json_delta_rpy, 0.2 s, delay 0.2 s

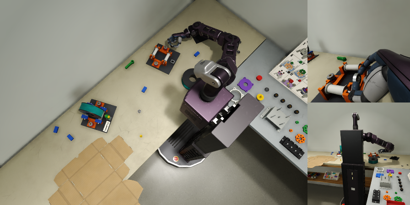R 465 -256 77, -21 84 -50, 94 31 12, 9, tips 14 24 90, 15 54 91, 5 38 53, -9 36 48, -19 35 43. Base. Camera -3 358 1305, 21 -20 -96, -70 -71 -1

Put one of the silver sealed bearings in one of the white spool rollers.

{"arm": {"position": {"x": -0.1, "y": 1.0, "z": -7.7}, "rotation": {"roll": -0.5, "pitch": -0.3, "yaw": 0.5}, "grip": 0.00}}
